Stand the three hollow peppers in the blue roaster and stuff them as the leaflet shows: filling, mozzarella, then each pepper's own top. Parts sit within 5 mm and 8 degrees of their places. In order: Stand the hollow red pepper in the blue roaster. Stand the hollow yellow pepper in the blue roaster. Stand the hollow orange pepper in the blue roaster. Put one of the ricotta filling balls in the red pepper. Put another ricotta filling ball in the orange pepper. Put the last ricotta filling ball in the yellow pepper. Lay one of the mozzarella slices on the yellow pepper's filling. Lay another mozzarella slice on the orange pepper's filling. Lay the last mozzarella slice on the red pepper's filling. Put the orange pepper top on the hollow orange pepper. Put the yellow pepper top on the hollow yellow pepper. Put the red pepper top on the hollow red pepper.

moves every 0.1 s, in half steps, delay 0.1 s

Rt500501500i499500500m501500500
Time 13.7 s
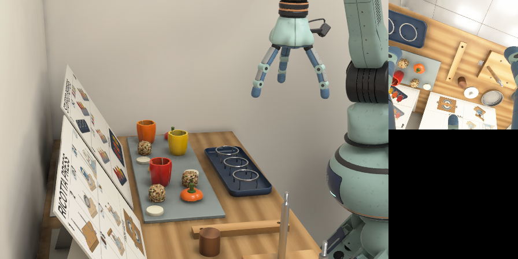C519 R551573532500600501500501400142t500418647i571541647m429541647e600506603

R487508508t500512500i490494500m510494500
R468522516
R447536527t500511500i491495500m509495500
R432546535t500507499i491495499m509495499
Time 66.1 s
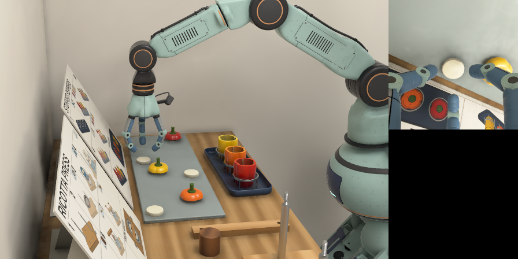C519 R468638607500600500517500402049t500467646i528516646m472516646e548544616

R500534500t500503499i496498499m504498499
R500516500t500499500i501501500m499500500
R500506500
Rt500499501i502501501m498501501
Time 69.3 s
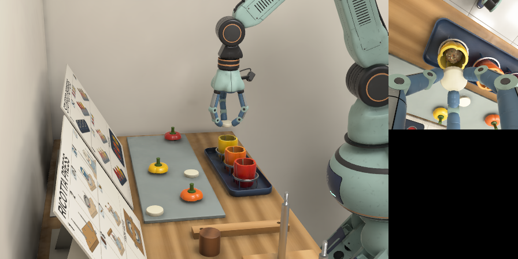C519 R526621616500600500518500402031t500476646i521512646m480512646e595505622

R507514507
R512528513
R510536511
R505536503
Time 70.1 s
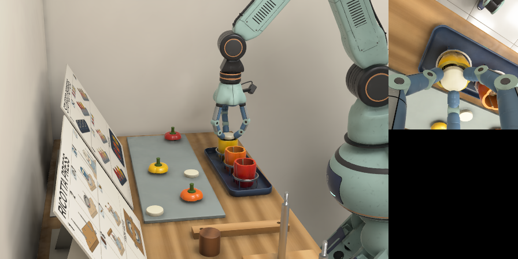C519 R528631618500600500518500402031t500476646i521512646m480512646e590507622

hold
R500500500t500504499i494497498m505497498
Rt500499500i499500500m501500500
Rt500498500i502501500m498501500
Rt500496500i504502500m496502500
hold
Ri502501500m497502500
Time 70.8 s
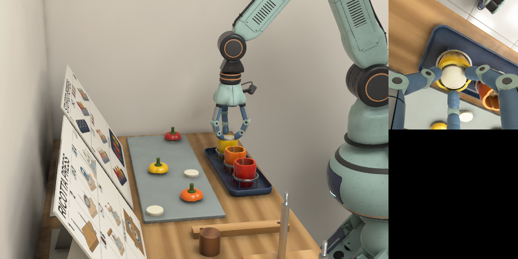C519 R528631618500600500518500402037t500473646i524513646m477513646e590508622

Rt500498500i501501500m498501500
Ri501501500
Rm499500500
Rt500499500
Rm499500500
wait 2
R492482489t500495500i504503500m495503500
R481468476
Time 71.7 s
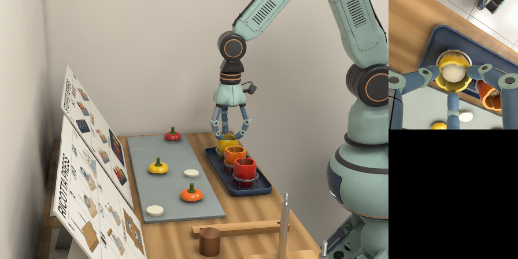C519 R528631618500600500518500402043t500470646i526515646m474515647e590508622

R464478455i504502500
R449496436
R439508424
R437512420498500502500
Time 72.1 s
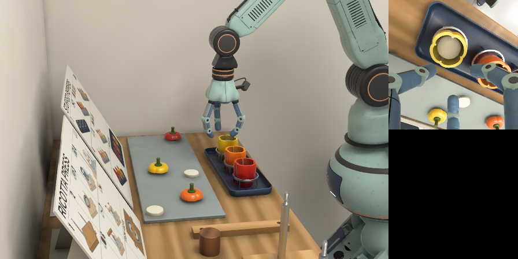C519 R520627609500600500518500402053t500465646i530517646m470517647e587509619

R439514422498500502500
R444514429
R451512440
R461508451
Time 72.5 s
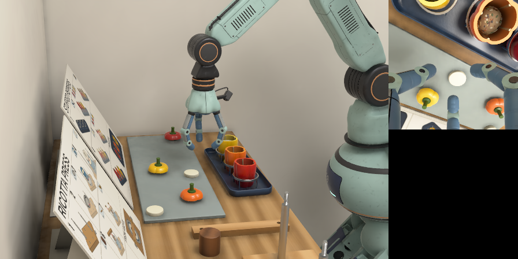C519 R507630592500600501518501402054t500465646i530517646m469518647e575517612

R480504472
R495502493
hold
hold
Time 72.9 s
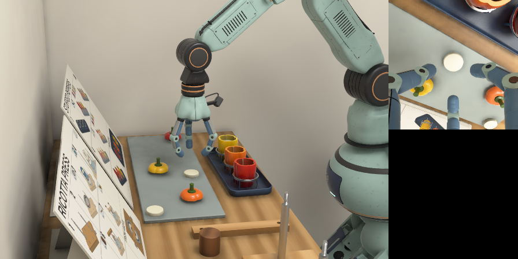C519 R502631586500600500518500402054t500465646i530517646m469518647e571520609

R500522500
R500544502t500504499i495497499m505497499
R500556502t500502500i498499500m503499500
R502554500t500503499i496498499m504498499
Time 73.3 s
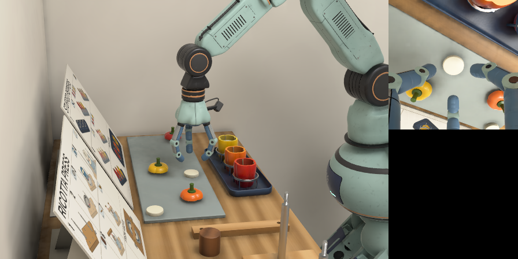C519 R502636586500600500518500402053t500466646i530517646m470517646e569522608

R502546500t500499500i501501500m499500500
R500532500t500500501m499500501
R500518500i501501501m499500501
hold
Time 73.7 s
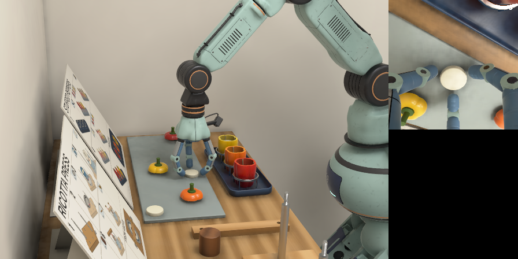C519 R502645586500600500518500402048t500467646i528516646m472516646e564526607

hold
Rt500507500i495497500m506497500
Rt500505500i497498500m503499500
Rt500505498i494496498m507496498
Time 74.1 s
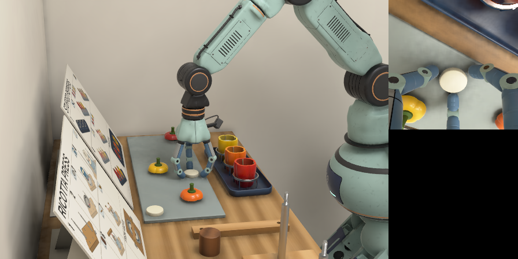C519 R502646586500600500518500402044t500471647i526516647m474515647e564526607

Rt500508497i489494496m511494496
Rt500509496i488493495m512493495
Rt500508498i491495497
hold
hold
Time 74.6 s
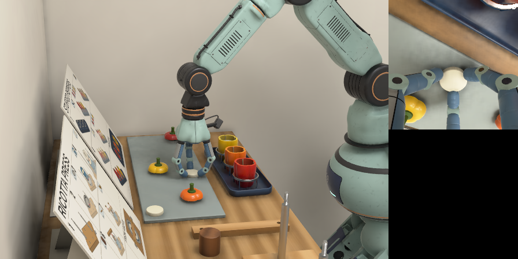C519 R502646586500600500518500402032t500476645i521512645m479512645e564526607

R506480503m508495497
R517458506
R536448511
R551446517
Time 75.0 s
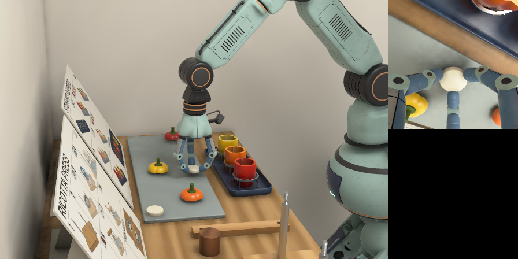C519 R504642587499600500518500402032t500476646i521512645m479512645e567523608

R565446521
R572448525500500498500
R570452523
R565456521
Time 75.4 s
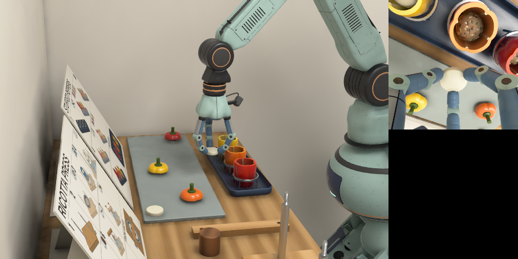C519 R517630591499600500518500402032t500476646i521512645m479512645e581512613

R557462518
R544472514
R525484509
hold
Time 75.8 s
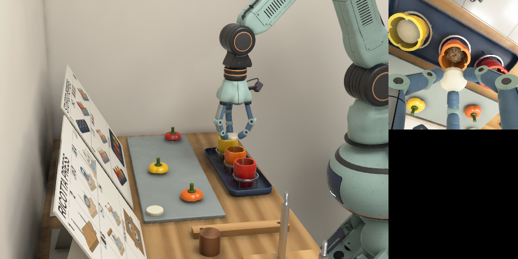C519 R529622595499600499518500402032t500476646i521512645m479512645e595506617

hold
hold
R505522505
R509544509
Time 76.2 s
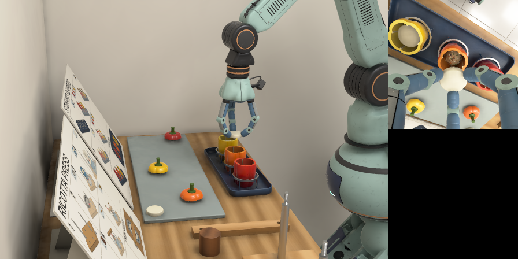C519 R531622595500600500518500402032t500476646i521512645m479512645e595505617

R507546507
R503538504
R502520502
R502506500
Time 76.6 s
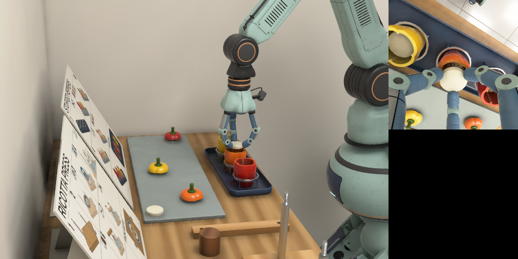C519 R532630597500600500518500402032t500476646i521512645m479512645e591507616

R500500500
hold
hold
hold
Rt500503499i496498499m504498499
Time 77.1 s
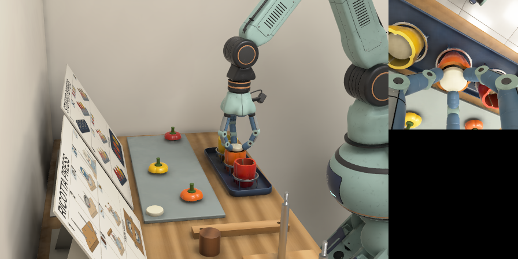C519 R532631597500600500518500402032t500476646i521512645m479512645e591507616

Rt500499500i499500500m501500500
Rt500498500i502501500m498501500
Rt500497500i502501500m498501500
hold
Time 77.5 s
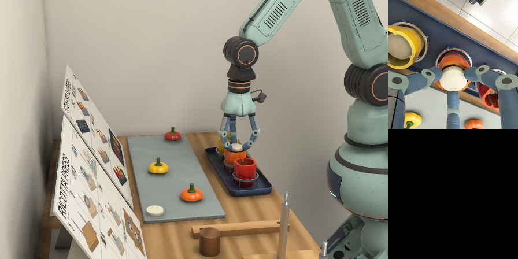C519 R532631597500600500518500402035t500474646i522513645m478513646e591507616

Rt500498500m498501500
Rt500498500i502501500m498501500
Rt500498501i502501501m497501501
Ri502501501m498501501
Ri502501501
Rm499501500
R495490493t500494500i505503500m495503500
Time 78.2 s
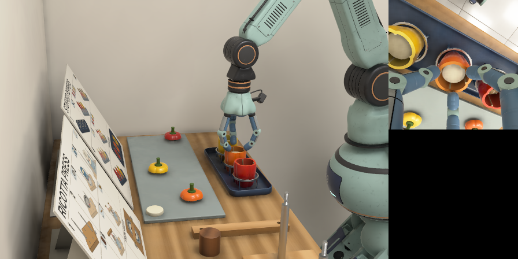C519 R532631597500600500518500402042t500471647i525515646m475514647e591507616

R488472484500498500500
R473470463500496500500
R453482440500492500500i502501500
R439496422500490500500
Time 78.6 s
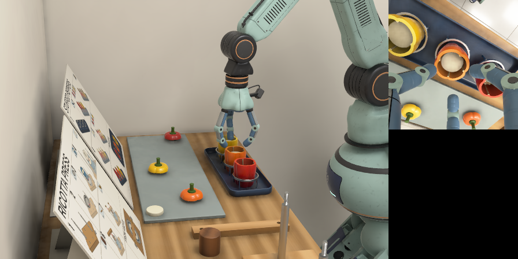C519 R529626593500600500519500402052t500465647i529517646m470517647e591507616

R434506416500490500500
R434508414500490500500
R436508416500490500500
R434508416498490500500
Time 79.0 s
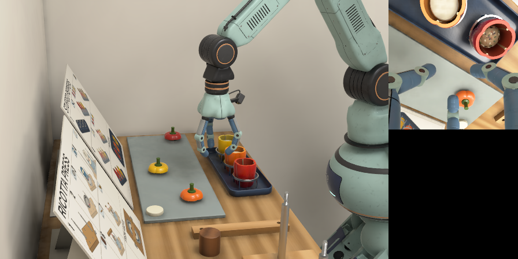C519 R515627575501600501527501404053t500465647i530517646m470517647e579515606

R434508416498490502500
R434510414498490502500
R434510414498490502500
R436508416498490502500
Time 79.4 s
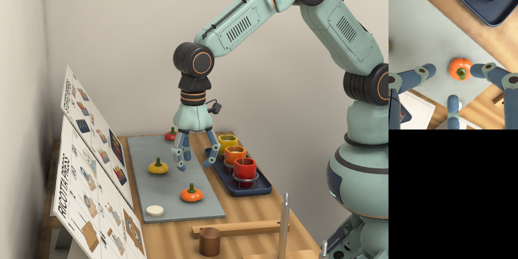C519 R500628556501600501534500406053t500465647i530517646m470517647e567528595

R437508420498490500500
R444508429498492500500
R451508440500494502500
R468504458500496502500
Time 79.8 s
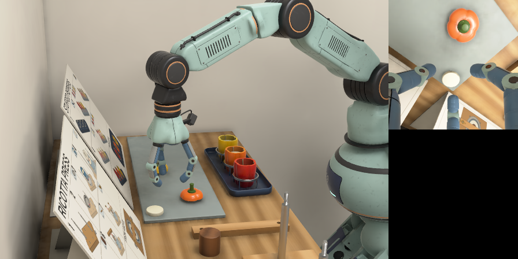C519 R486630539501600500540500408054t500465647i530517646m470517647e557546584

R485502482
hold
hold
hold
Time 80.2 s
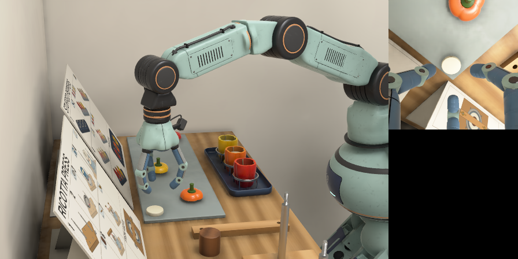C519 R482631533500600501542501409054t500465647i530517646m470517647e554555580

R496522499t500503499i497498499m503498499
R494544497t500506498i493496498m508496498
R492556497498500500500t500502500i498499500m503499500
R494556499t500504499i495497499m505497499
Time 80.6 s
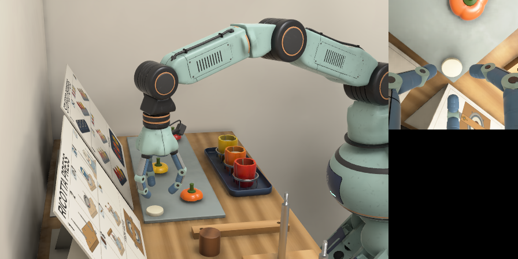C519 R481635533500600501542500409048t500467646i528516646m472516646e553558579

R498548500t500499501i502501501m497502501
R500534500i502501501
R500518500t500498501
R500506500
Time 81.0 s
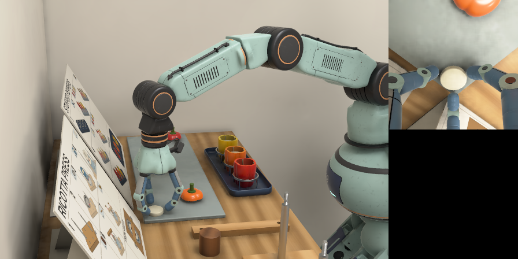C519 R481646533500600500542500409045t500469646i526515646m474515646e551562579

hold
Rt500511500i491495500m510494500
Rt500503499i496498499m504498499
Rt500504500i497498500m503498500
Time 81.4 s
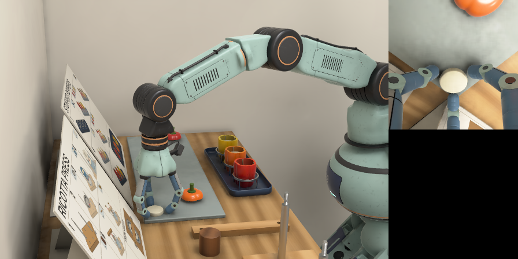C519 R481646533500600500542500409040t500472647i525514647m475514647e551562579

Rt500505500i496497500m504497500
Rt500504500i496498500m499500500
Rt500505500
Rt500502499m503498499
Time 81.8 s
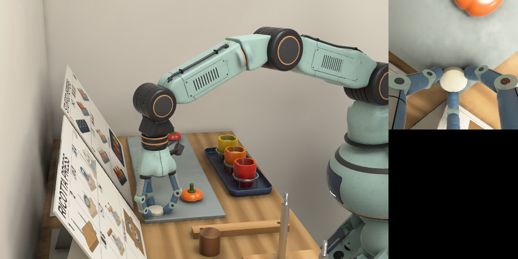C519 R481646533500600500542500409035t500475647i522513647m477513647e551562579

Rt500505498i493495497m509495497
Rt500505497i493494496
Rt500507497i492494496
hold
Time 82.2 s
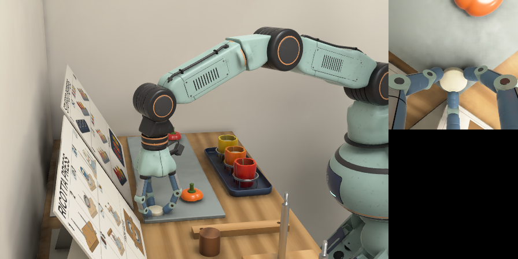C519 R481646533500600500542500409033t500476646i521512646m478512646e551562579

hold
R507478505t500507498i492495497
R516454512i491494496m508495497
R534440524t500508498m509495497
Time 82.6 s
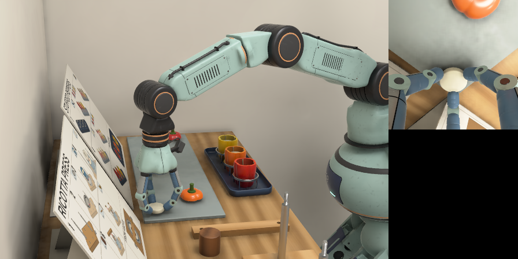C519 R481643534500600500542500409032t500476646i521512646m478512646e552560579

R549438536t500508497
R559438545i490493496
R563442548t500509496i489492495m510494496
R570446551
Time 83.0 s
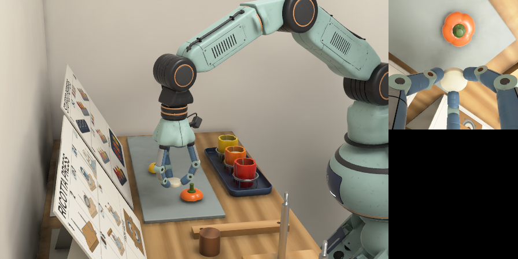C519 R492630542499600499542500409032t500477646i521512646m479512646e560541586

R574454555
R577470558
R579484560
R581494560
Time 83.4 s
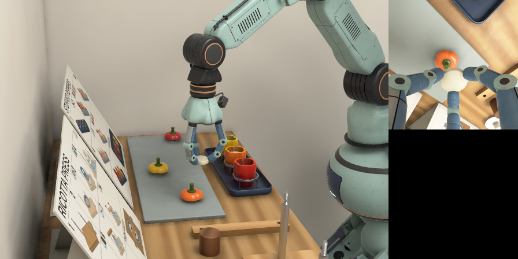C519 R509622554499600499542500409032t500477646i521512646m479512646e573522596

R581498560
R579500558
R572500555502498500500
R561500548
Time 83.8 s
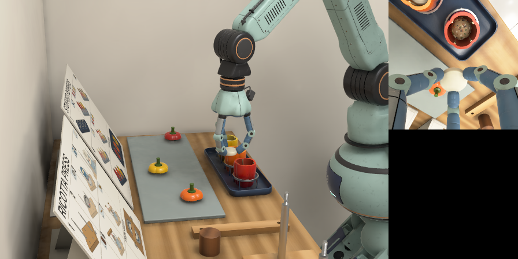C519 R529621568499600499543500410032t500477646i521512646m479512646e589509608

R547500536502500498500
R525500519
R509500505
hold
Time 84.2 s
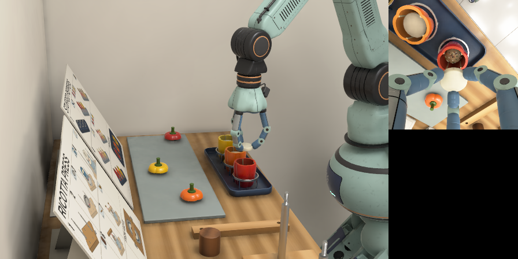C519 R535621573499600500543500410032t500477646i521512646m479512646e594507611

hold
R503522510
R508544517
R506544511
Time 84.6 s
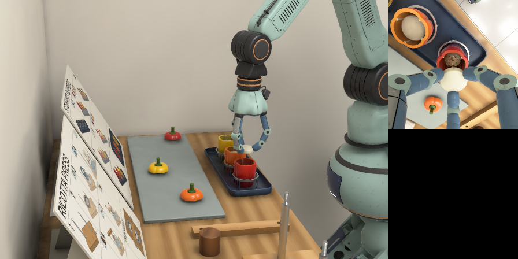C519 R536625574500600500543500410032t500477646i521512646m479512646e593507611

R503536504
R500522500
R500506500
hold
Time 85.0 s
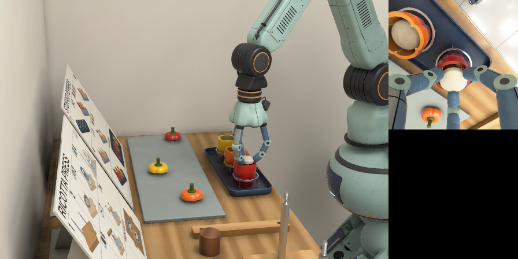C519 R536631575500600500543500410032t500477646i521512646m479512646e590509609

hold
Rt500506498i492494497m507495497
Rt500502499i497498499m502498499
Rt500499500i501501500m499501500
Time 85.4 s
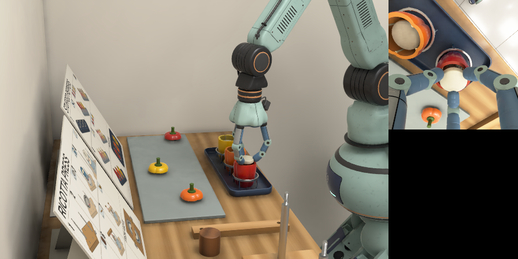C519 R537631575500600500543500410032t500476646i521512646m479512646e590509609

Rt500497500i503502500m497502500
Rt500496500i504502500m496502500
Rm497502500
Rt500497500i502501500m498501500
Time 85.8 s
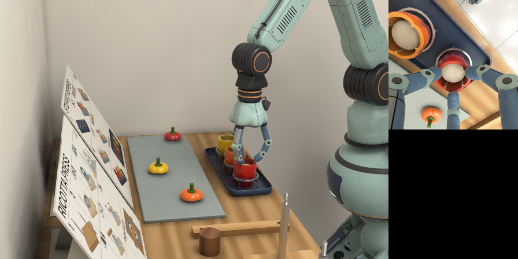C519 R536631575500600500543500410039t500473646i524514647m476514646e590509609

Ri501501500
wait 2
R489482493
R476466483
R455470468
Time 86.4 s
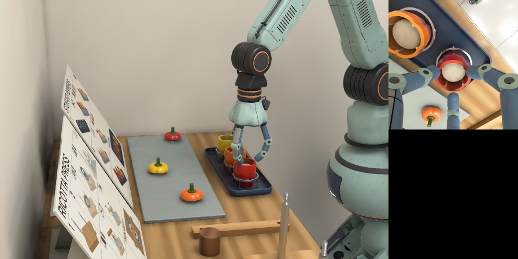C519 R535628574500600500543500410043t500471646i526515647m475515646e590508609

R433486453t500505500i495498500m504498500
R419498442
R415502441i495497500m504498500
R419502442t500505500i495497500m504497500
